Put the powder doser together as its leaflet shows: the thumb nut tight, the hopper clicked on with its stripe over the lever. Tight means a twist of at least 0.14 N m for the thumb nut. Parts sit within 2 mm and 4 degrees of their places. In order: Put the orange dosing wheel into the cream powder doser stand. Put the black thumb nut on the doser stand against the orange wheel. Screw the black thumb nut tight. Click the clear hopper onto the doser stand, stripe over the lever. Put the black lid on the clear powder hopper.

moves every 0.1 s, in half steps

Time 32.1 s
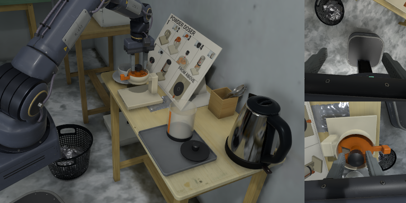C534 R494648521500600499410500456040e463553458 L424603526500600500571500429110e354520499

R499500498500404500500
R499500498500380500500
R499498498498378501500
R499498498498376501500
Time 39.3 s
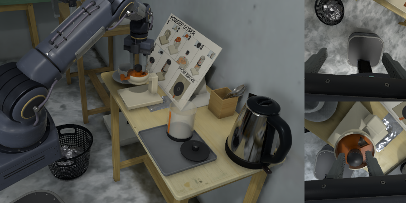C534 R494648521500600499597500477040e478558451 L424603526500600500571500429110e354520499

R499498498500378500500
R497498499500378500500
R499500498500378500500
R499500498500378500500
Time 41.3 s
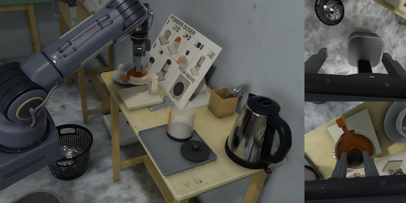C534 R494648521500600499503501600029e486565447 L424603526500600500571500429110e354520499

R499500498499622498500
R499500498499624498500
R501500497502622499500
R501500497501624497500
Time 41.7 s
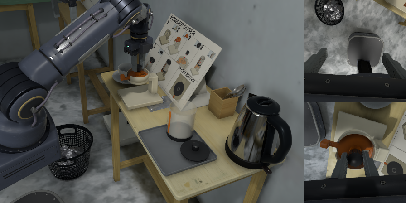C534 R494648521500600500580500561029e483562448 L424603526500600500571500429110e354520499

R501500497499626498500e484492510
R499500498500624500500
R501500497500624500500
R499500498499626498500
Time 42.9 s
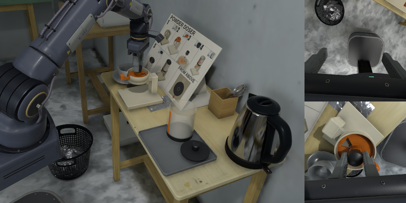C534 R494648521500600499465499406029e468554456 L424603526500600500571500429110e354520499

R499500498499624498500
R501500497499616498500
R501500497500574500500
R501500497500528500500
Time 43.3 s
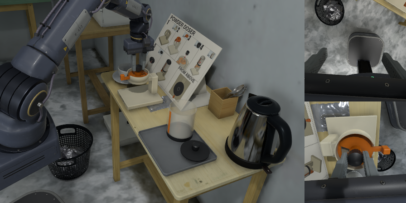C534 R494648521500600499409500457029e464553458 L424603526500600500571500429110e354520499

R501500497500504500500
hold
R499500498500500500515
R499500498500498500511
R499500498500498500500
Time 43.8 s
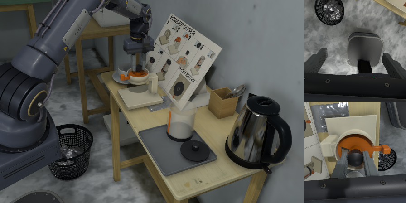C534 R494648521500600499409500458029e463553459 L424603526500600500571500429110e354520499

hold
hold
hold
R499496496500492500500
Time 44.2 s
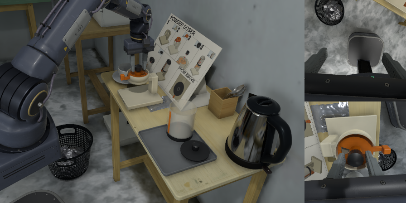C534 R494649521500600499410500457040e463553459 L424603526500600500571500429110e354520499

R499498498500452500500
R499498498500408500500
R501498497500388500500
R499498498501380502500
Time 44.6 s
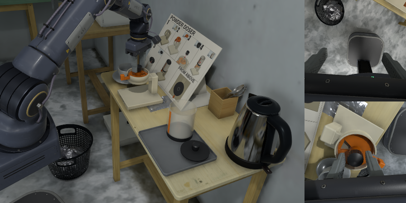C534 R494648521501600499444500417040e467554457 L424603526500600500571500429110e354520499

R499498496499380503500
R499498498500382500500
R499498498500380500500e531514485
R499500498500382500500
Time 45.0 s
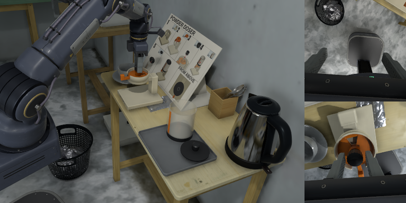C534 R494648521500600499537499407040e472555454 L424603526500600500571500429110e354520499

R499500498498380501500
R499500498498380501500
R499498498501380502500
R499498498501382502500
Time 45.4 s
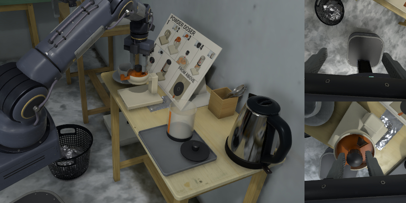C534 R494648521500600500595500468040e477558451 L424603526500600500571500429110e354520499

R499498498500378500500
R499498498500382500500
R499498498500382500500
R499500498500380500500
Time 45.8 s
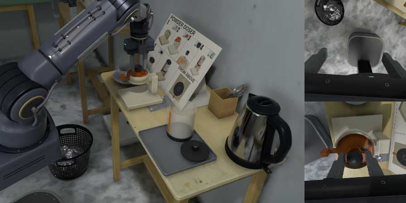C534 R494648521500600500586500552040e481561449 L424603526500600500571500429110e354520499

R499500498500382500500e523522492
R497500499498382501500
R499498496498380501500
R499498498500378500500
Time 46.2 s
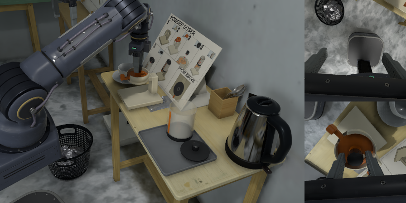C534 R494648521500600499517501599040e485565448 L424603526500600500571500429110e354520499

R499498498501380502500
R497500499501382502500
R499500498500380500500
R499498498500388500460e515522495
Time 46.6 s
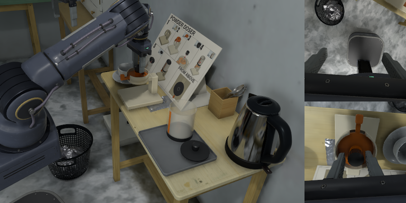C534 R494649521500600499436501577040e488568446 L424603526500600500571500429110e354520499

R499498498500430500500
R499498498500474500500
R497498499
hold
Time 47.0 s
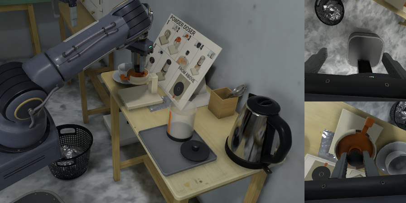C534 R494648521500600499421501562029e489570446 L424603526500600500571500429110e354520499

hold
R501498497500508500500
R499498498500548500500
R499498498502590499500
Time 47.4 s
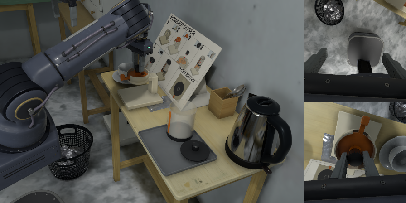C534 R494649521500600499437501578029e489569446 L424603526500600500571500429110e354520499

R499498498502614499500
R499498498500616500500
R499498498500618500500
R499498498502618499500
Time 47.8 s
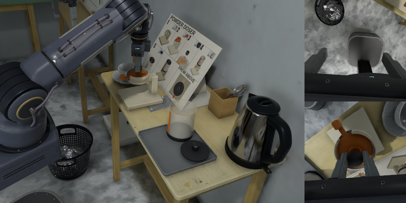C534 R494649521500600499516501599029e486565447 L424603526500600500571500429110e354520499

R499498498501616497500e489490506
R499498498499618498500
R501498497500618500500
R501498497502618499500
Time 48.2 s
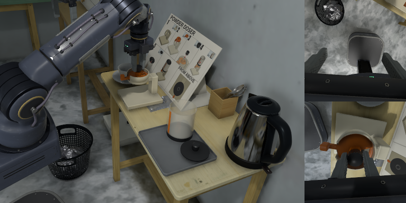C534 R494649521500600499585500553029e483562448 L424603526500600500571500429110e354520499

R501498497499616498500
R499498498499616498500
R501498497499620498500
R501498497500618500500
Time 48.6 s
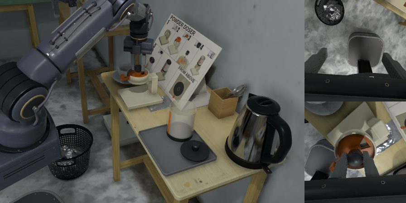C534 R494649521500600499596500472029e479559451 L424603526500600500571500429110e354520499

R501498497502618499500
R501498497499618498500
R501498497499618498500
R501498497501618497500e483494511
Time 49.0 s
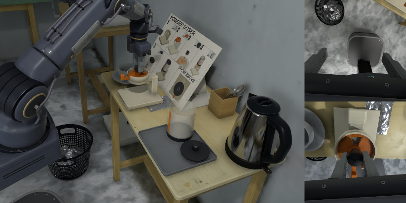C534 R494649521500600499543499410029e474556453 L424603526500600500571500429110e354520499

R501498497502620499500
R501498497500610500500
R501498497499570498500
R501498497499528498500
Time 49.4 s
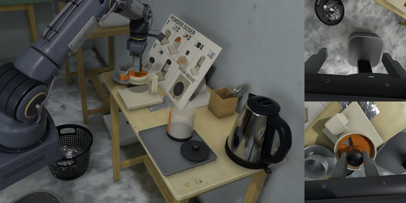C534 R494649521500600499482499402029e470555455 L424603526500600500571500429110e354520499

hold
hold
R501498497500548500500
R501498497499596498500
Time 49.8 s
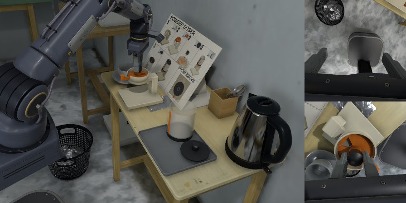C534 R494649521500600499469499405029e469555455 L424603526500600500571500429110e354520499

R501498497499622498500
R501498496499624498500
R501498496499626498500
R499498498499618498500
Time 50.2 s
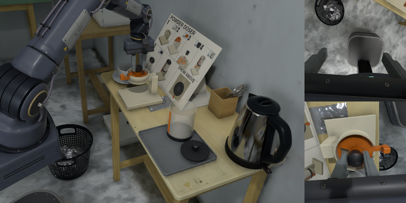C534 R494649521500600499404499473029e463553459 L424603526500600500571500429110e354520499

R499498498501578497500
hold
hold
R500498500500502500500
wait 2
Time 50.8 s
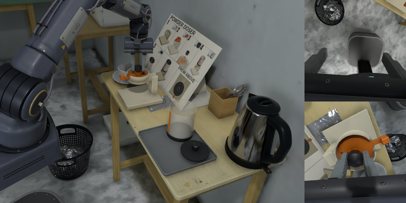C534 R494649521500600499400500495029e460553460 L424603526500600500571500429110e354520499

R500498500502500499515
R500498500502500499511
hold
hold
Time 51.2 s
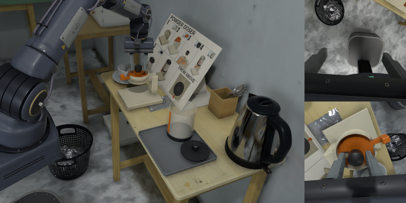C534 R494649521501600499400501495040e460553460 L424603526500600500571500429110e354520499

R497496497
R499480496
R502464493500498500540
R513460478500492500540
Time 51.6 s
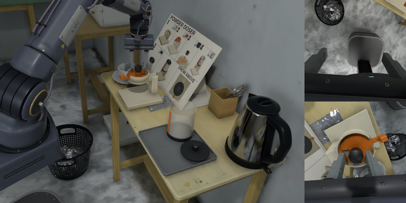C534 R494645521501600499400501494040e460551459 L424603526500600500571500429110e354520499

R529468457500480500540
R550478433499452503540
R563482415499424503540e556474433
R570488405500408500540
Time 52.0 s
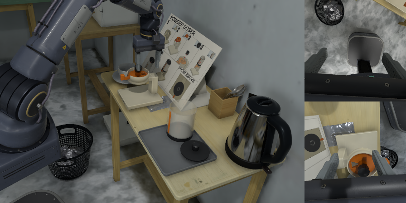C534 R505639506500600499410500456074e467546449 L424603526500600500571500429110e354520499

R575492396502398499540
R576500394500394500529
R575502396500396500500
R575506396498396501500
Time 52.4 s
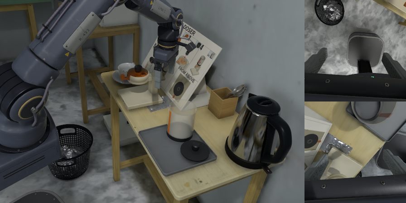C534 R519640487501600500457500410110e478542432 L424603526500600500571500429110e354520499

R573508401498400501500
R565514410500416500500
R555520423500436500500
R535526449500464500500
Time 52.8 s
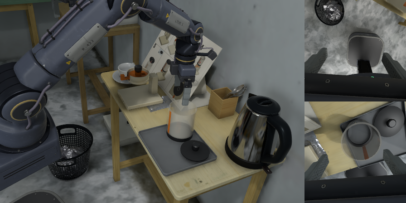C534 R534643467500600500519500402110e487544419 L424603526500600500571500429110e354520499

R519526472500484500500
R505516492
R501506496
hold
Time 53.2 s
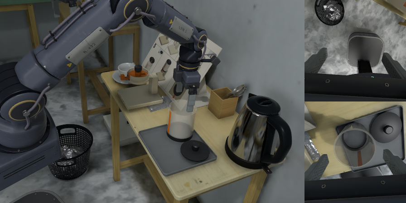C534 R536647465500600500523500403110e489546418 L424603526500600500571500429110e354520499

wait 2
R498498501
R498510501
R499532503
R498552501498500501500
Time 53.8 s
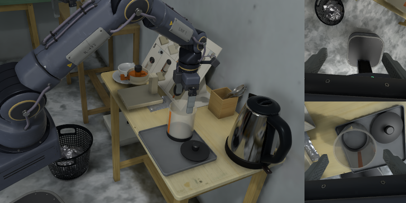C534 R536648465500600500522500403110e490548418 L424603526500600500571500429110e354520499

R498562501
R497564499
R499560498
R499550498
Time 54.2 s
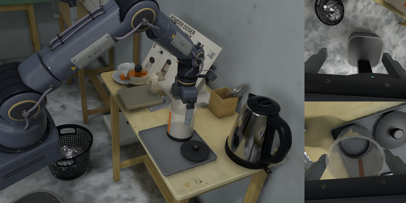C534 R536663465500600499522499403110e493554422 L424603526500600500571500429110e354520499

R497538499
R497522499
R498508501
hold
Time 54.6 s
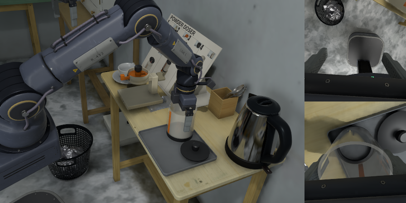C534 R536669465500600499522499403110e495558424 L424603526500600500571500429110e354520499

hold
hold
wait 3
Re504504494
hold
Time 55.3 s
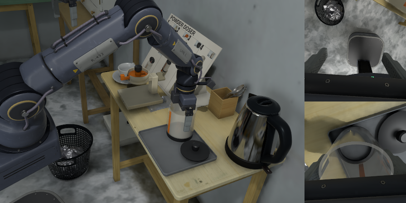C534 R536669466500600499522500403110e495558423 L424603526500600500571500429110e354520499

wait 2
R498498501500500500460
R498498501500500500460
R498498501500500500460
hold
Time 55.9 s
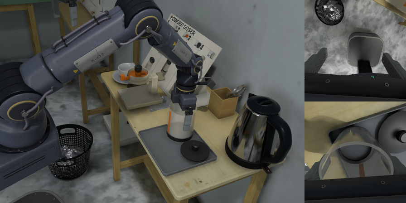C534 R536668466500600499522499403099e495558423 L424603526500600500571500429110e354520499

R497498499502500499460
R497498499502500499490
R499498498500500500490
R499498498500500500490
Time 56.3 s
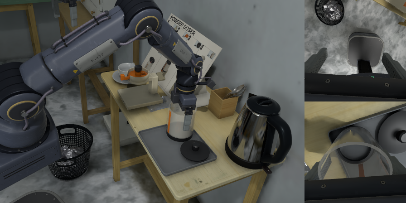C534 R536668466500600500522500403099e495558423 L424603526500600500571500429110e354520499

hold
hold
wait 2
R498478501
R494458502
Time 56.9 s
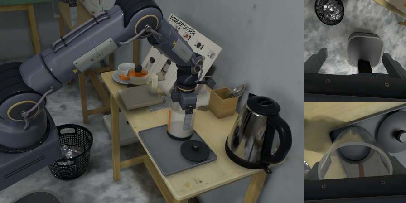C534 R536666466500600500522500403099e495557422 L424603526500600500571500429110e354520499

R477438513
R458428524
R443420536
R433418544498502501500
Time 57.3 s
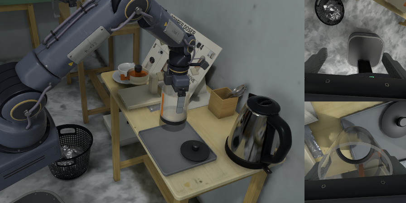C534 R529653470500600500522500403099e488547422 L424603526500600500571500429110e354520499

R428420547
R427422550
R427424550500502500500
R425426553
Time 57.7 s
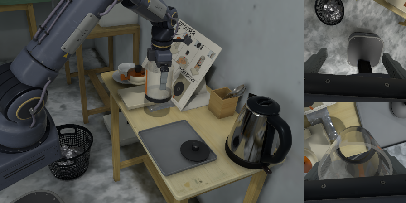C534 R514637481500600499521499402099e479538423 L424603526500600500571500429110e354520499

R427430556500502500500
R435438555
R452452549
R469468537
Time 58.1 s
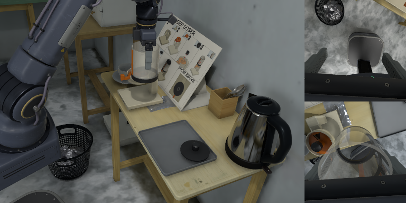C534 R500624493500600499520499402099e471534427 L424603526500600500571500429110e354520499

R486486520
hold
hold
hold
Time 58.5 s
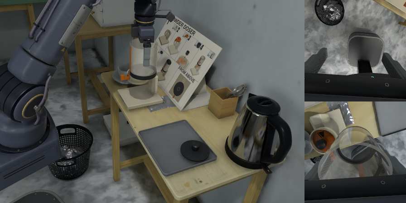C534 R499623495500600499520499402099e471534428 L424603526500600500571500429110e354520499

hold
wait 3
R495500517
R491502539
R485506565
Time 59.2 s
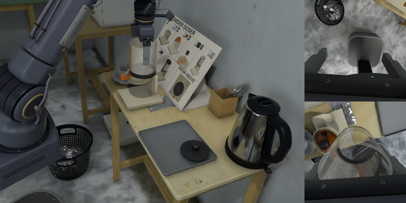C534 R498623499500600499520499402099e471536431 L424603526500600500571500429110e354520499

R482508579
R480516586500502500500
R483526581
R486534560500500500500
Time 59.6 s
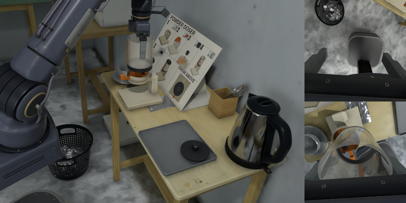C534 R495627516500600499519499402099e470545446 L424603526500600500571500429110e354520499

R491534535
R497530514e508526516
R497530503
R499526498
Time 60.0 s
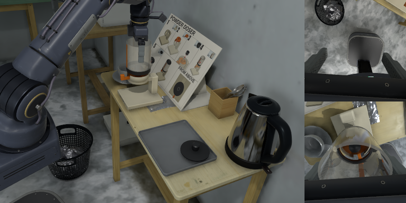C534 R494634521500600499520499402099e471551451 L424603526500600500571500429110e354520499

R499524498
R499524498
R499520498
R501512497
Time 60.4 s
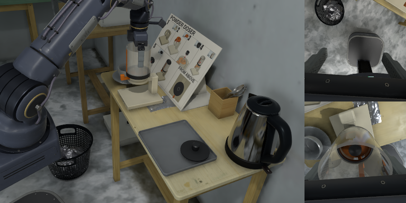C534 R494638521500600499520499402099e471552452 L424603526500600500571500429110e354520499

hold
hold
R501504497
R501498497
R501496497
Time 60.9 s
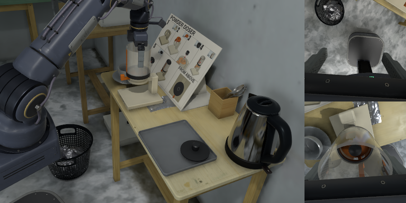C534 R494638521500600499520499402099e471552452 L424603526500600500571500429110e354520499

hold
hold
R501498497500500500514
hold
hold
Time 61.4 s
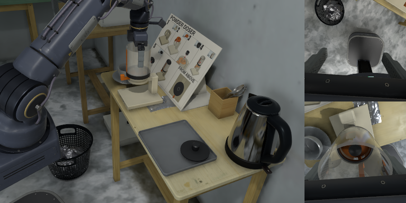C534 R494638521500600499520499402102e471552452 L424603526500600500571500429110e354520499

hold
hold
hold
R497486499
R497464499
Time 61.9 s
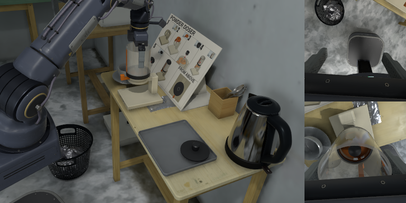C534 R494638521500600498520499402110e471552452 L424603526500600500571500429110e354520499

R499438498
R499422498
R504422492500500500460
R511428479500500500460
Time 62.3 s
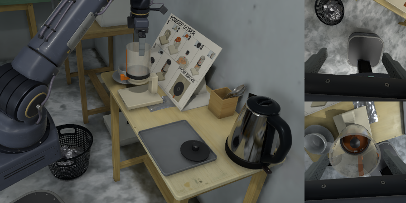C534 R494624521500600499520499402110e469547449 L424603526500600500571500429110e354520499

R530446453500500500460
R550472422
R563498403
R566512395500500500460
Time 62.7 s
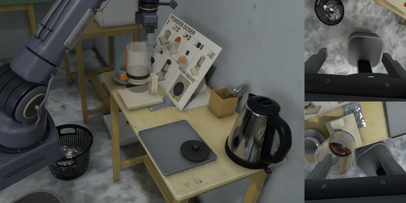C534 R503617507500600499520499402085e472541438 L424603526500600500571500429110e354520499

R565524393500500500465
R564532396
R565538398
R565544398e531502444
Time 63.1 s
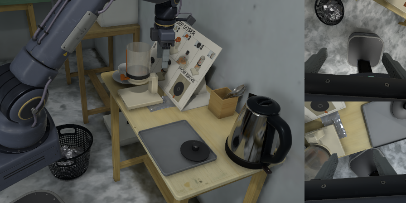C534 R517623486500600499520499402070e477538424 L424603526500600500571500429110e354520499

R563548398
R561550403
R561556403
R560560406
